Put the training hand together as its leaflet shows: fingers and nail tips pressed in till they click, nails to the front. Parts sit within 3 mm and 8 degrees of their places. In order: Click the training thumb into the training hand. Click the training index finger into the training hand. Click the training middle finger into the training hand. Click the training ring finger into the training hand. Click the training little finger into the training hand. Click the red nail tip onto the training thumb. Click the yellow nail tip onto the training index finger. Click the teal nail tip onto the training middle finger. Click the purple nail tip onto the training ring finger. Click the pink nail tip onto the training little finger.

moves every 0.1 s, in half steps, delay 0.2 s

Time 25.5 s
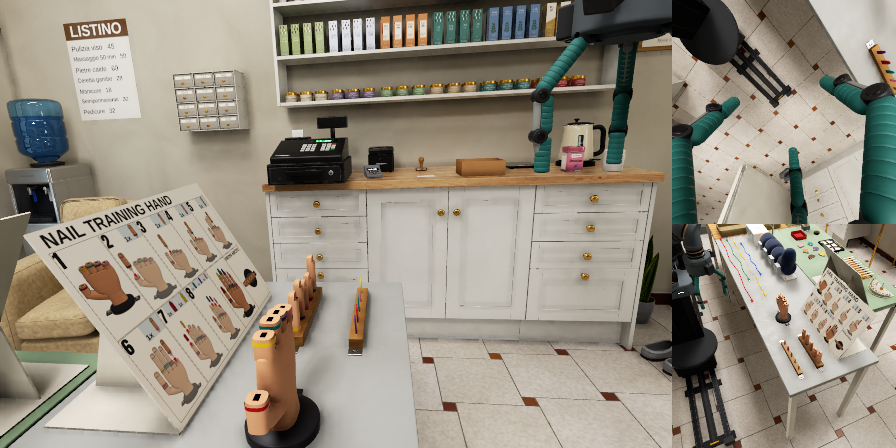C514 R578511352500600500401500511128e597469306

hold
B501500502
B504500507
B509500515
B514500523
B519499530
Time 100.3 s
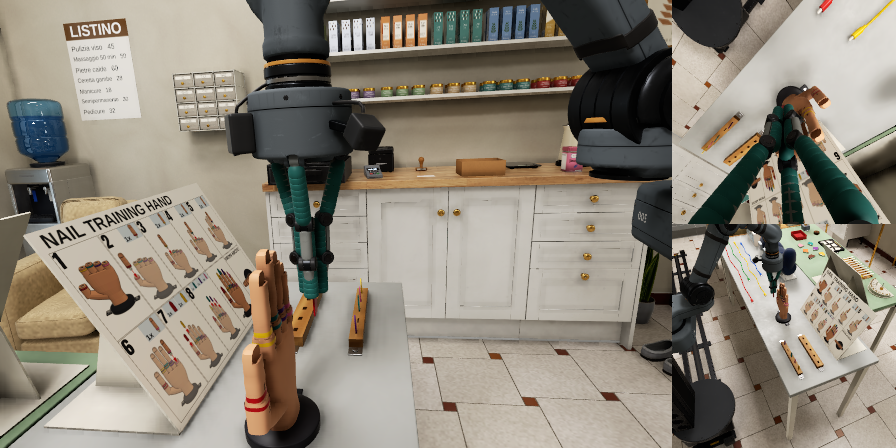C514 R495537341500600500488500401003e547436353

R451498460
R460508481
R469512494
R484510500
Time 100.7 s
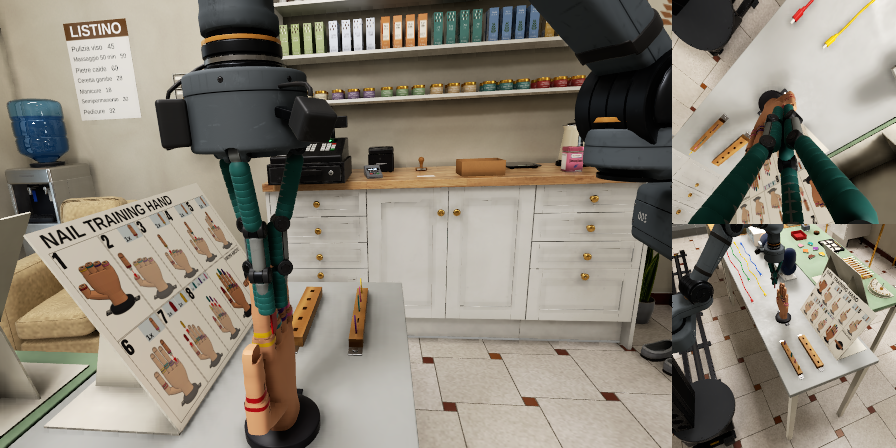C514 R485535330501600500488500401003e540443344

hold
R501500502
hold
R498500501
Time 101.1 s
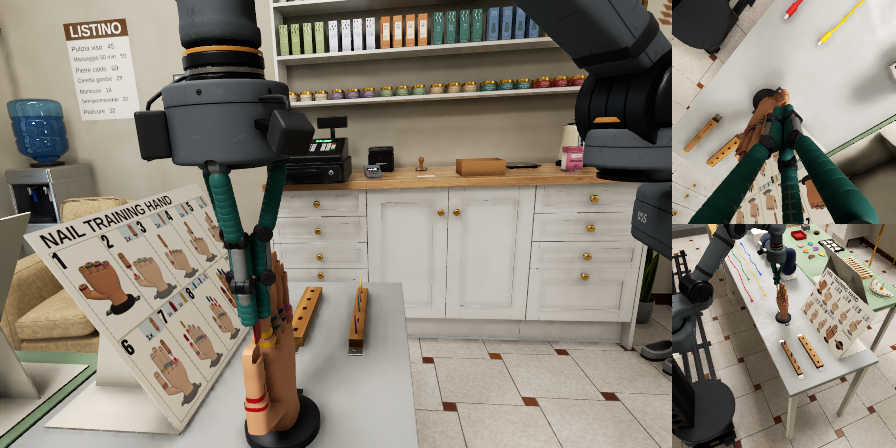C514 R483537329500600500488500401003e537446344

R496504502
R496508502
R498512501
R498512501
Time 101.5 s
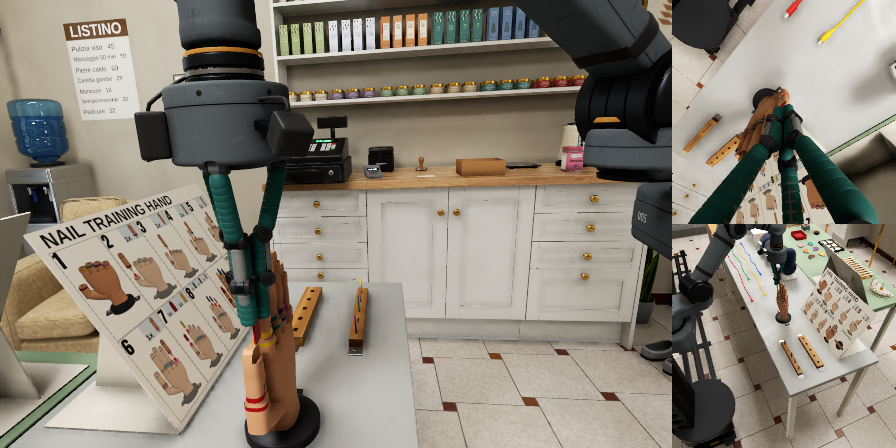C514 R482537330500600500488500401003e537446344

R498510501
R498510501
R498510501
R498508501
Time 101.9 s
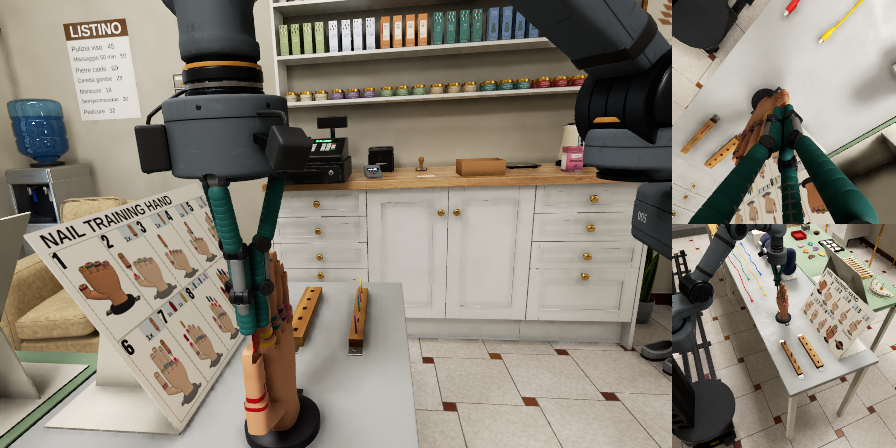C514 R482540330500600500488500401003e536447344

R498508501
R498510501
R500510500
R499510498
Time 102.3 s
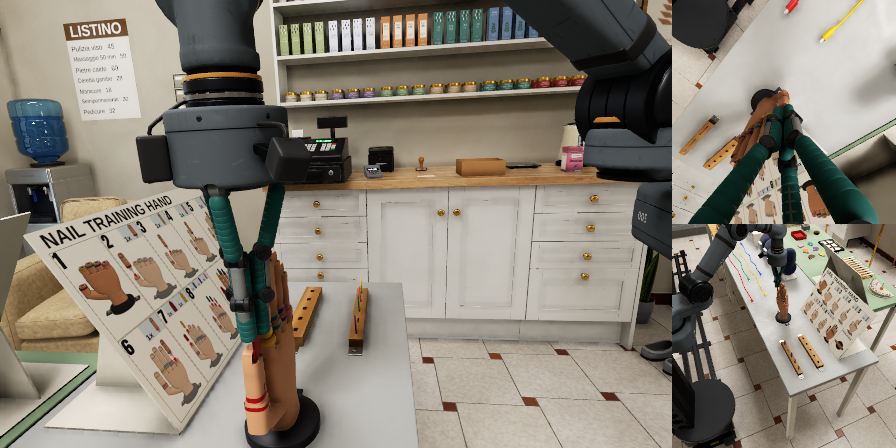C514 R482542330500600500488500401003e535448344

R500512500
R500514500
R500518500
R500518500
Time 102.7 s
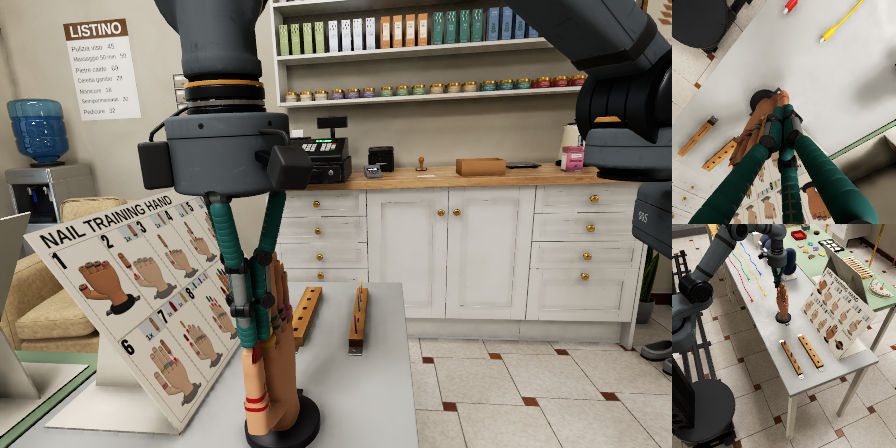C514 R482543330500600500488500401003e535448344

R500520500
R498502501500500500500
hold
hold
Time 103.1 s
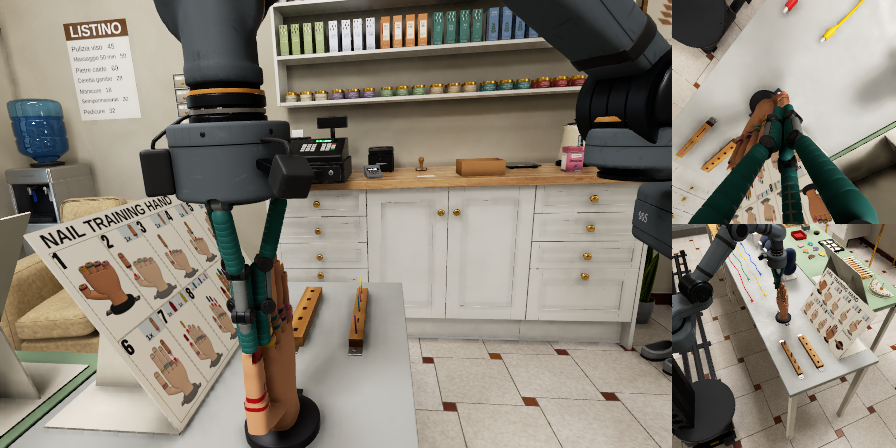C514 R482544330500600500488500401003e535449343

R500502500
hold
hold
hold
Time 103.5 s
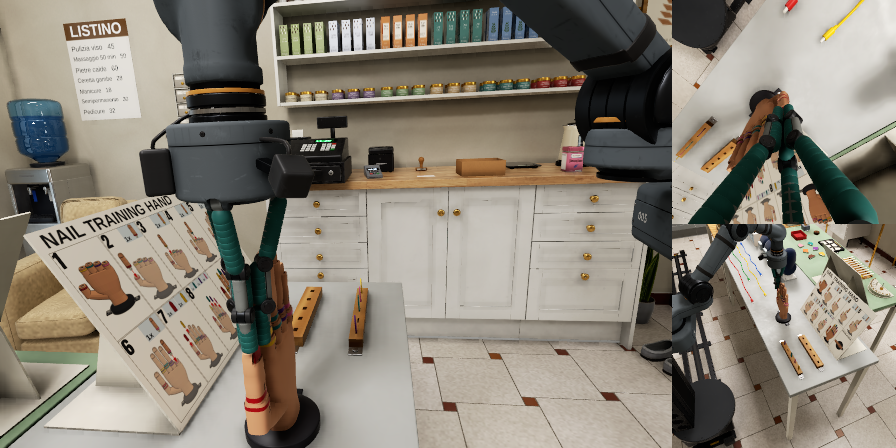C514 R482544330500600500488500401003e535448343

R500498500
R500496500
hold
hold
R500498500500502500510
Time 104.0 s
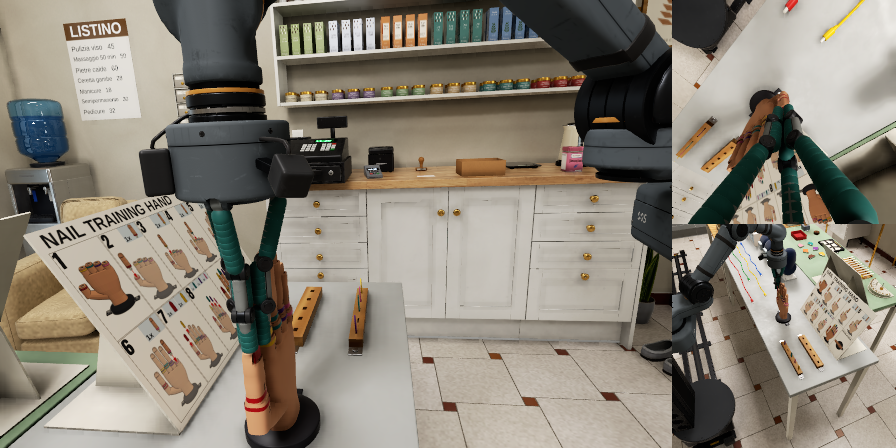C514 R482544330500600500488500401003e535448343

R500500500500502500509
hold
R500502500
hold
hold
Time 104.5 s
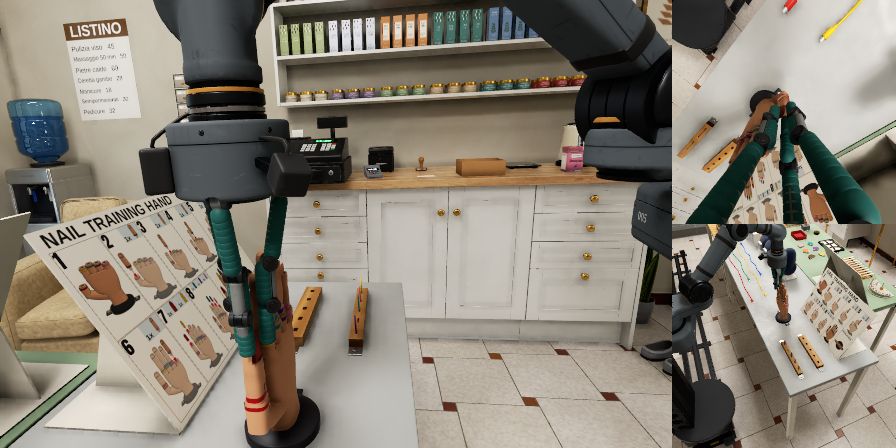C514 R482544330500600500487500401015e535448343

hold
hold
R500486500
R500470500
R505462497
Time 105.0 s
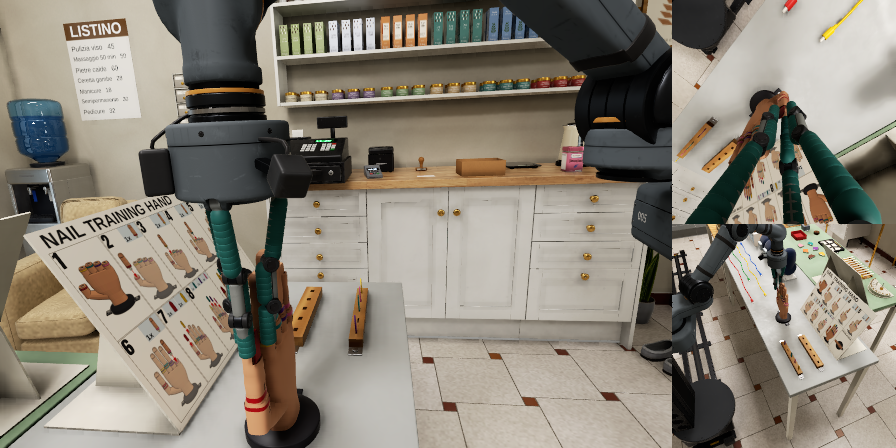C514 R482543330500600500488500401015e535448344

R517464498
R536472503
R551480515
R558492537
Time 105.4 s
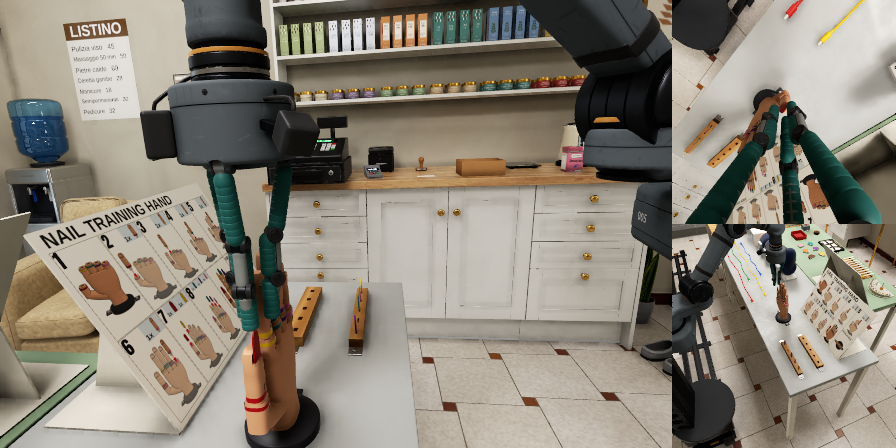C514 R484536329500600500488500401015e538445344

R555504557501500497510
R544514578
R537522589
R531528599
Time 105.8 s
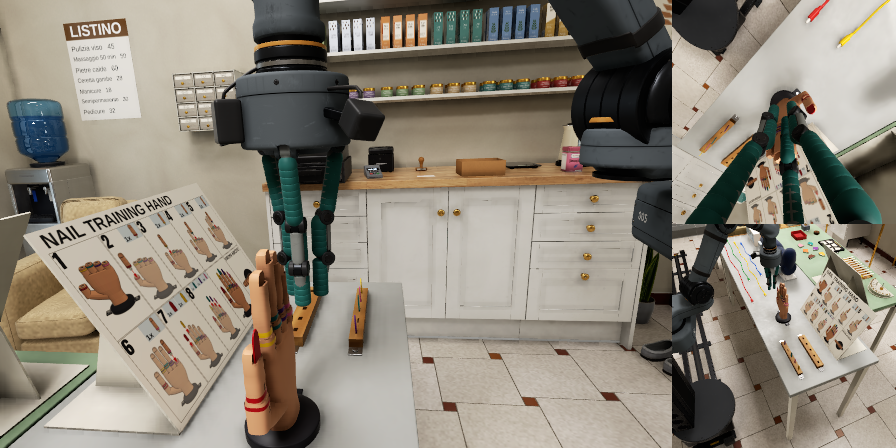C514 R496535339500600500488500401019e547436349

R528530603
R523532606
R520532605
R518532606
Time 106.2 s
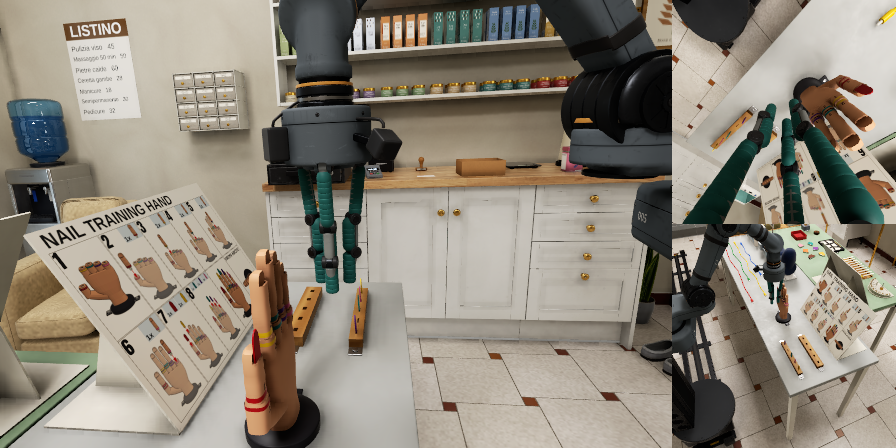C514 R502541360500600500488500401025e550434361

R517532607500498500500
R514532606
R516534605
R514534606
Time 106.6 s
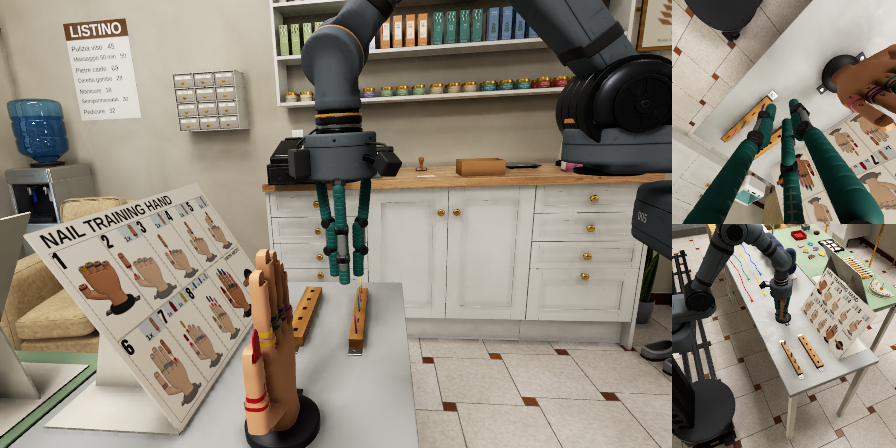C514 R506549384500600500489500401025e549435376

R514534606
R514534606
R516534605
R515534603
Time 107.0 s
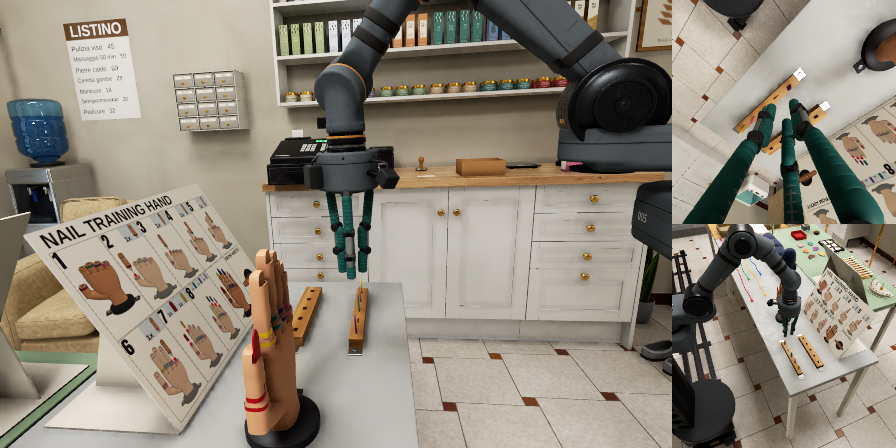C514 R509557410501600500489500401025e547441395

R514534602
R513532593
R510528578
R506522554
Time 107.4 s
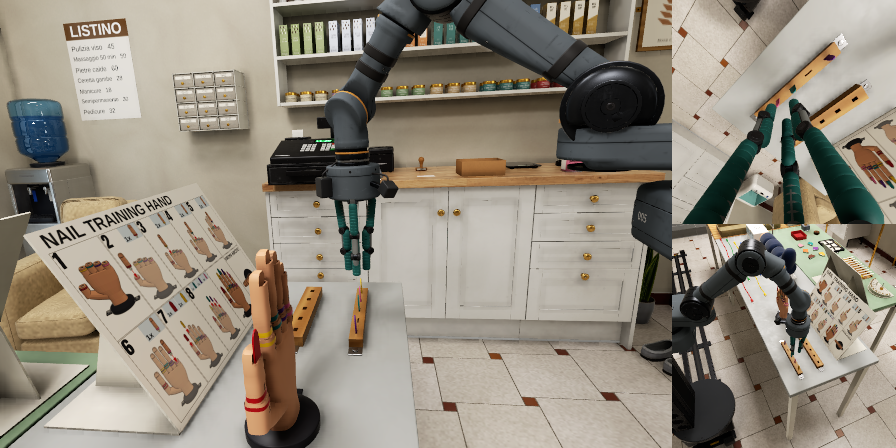C514 R512564429501600500489500401025e547447407

R504516532
R501510515
hold
hold
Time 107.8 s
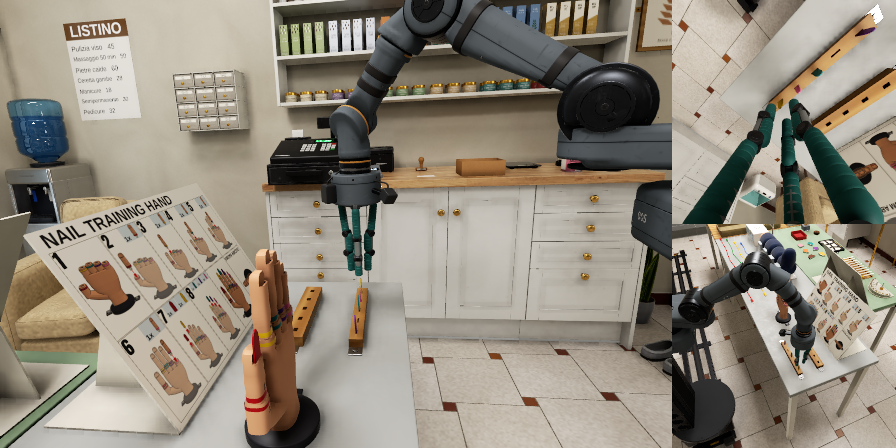C514 R513568440501600500489500401025e547453416

hold
hold
R503508496500500500492
R504520495
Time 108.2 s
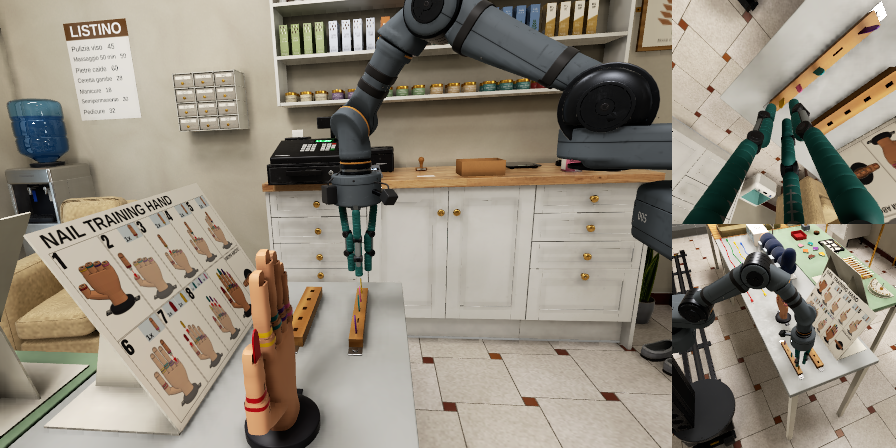C514 R513569440500600500488500401025e547453417

R503530496
R501532497
R500524500
R500514500500500500483
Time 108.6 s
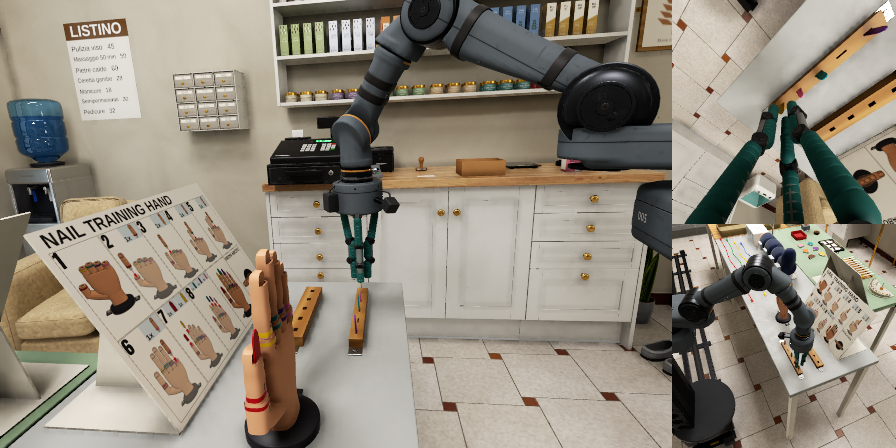C514 R514574439501600500488500401017e546456418

R500506500
R500504500
hold
hold
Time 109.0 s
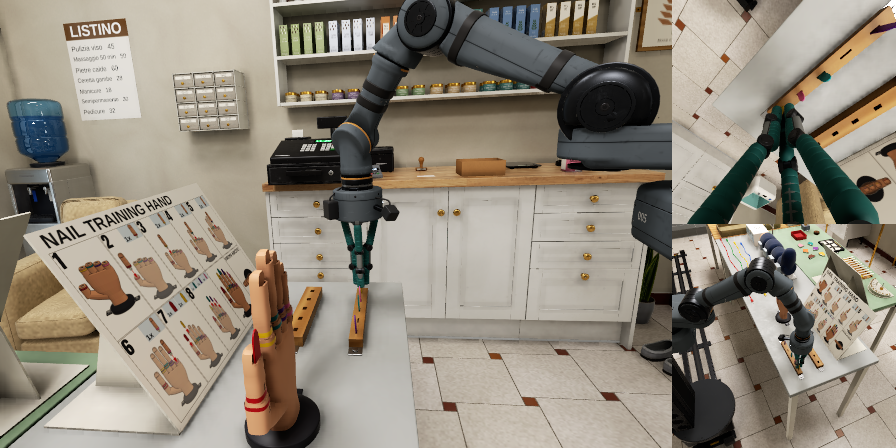C514 R514576439501600500488500401004e545457418

hold
R500486500
R496468497
R490450485
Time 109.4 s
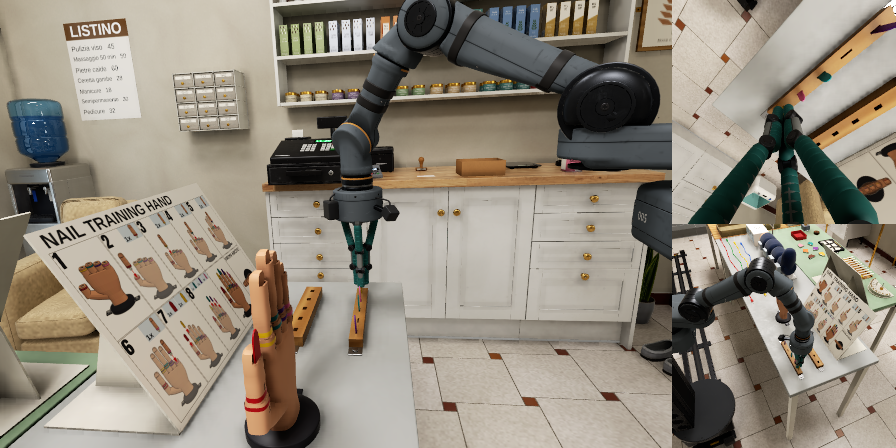C514 R514576439501600500488500401003e545458418

R485440467
R479436448
R477438433
R477442419
